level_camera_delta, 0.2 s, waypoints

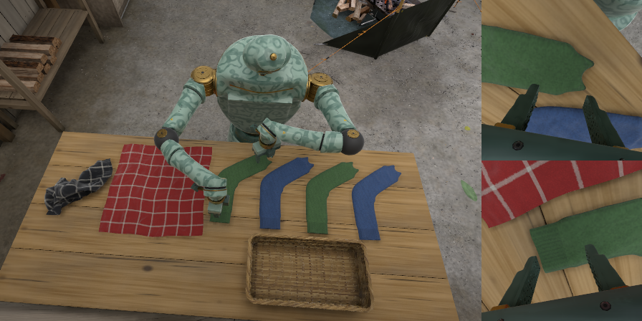R -78 1054 358, -1 100 0, 14 0 99, 60. L 117 1053 587, 0 100 -1, 90 0 43, 58. Base. Camera 1900, 1 88 48, 100 -1 0

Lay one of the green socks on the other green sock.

R509515490499500500500 L491514512501500501500 B500500500
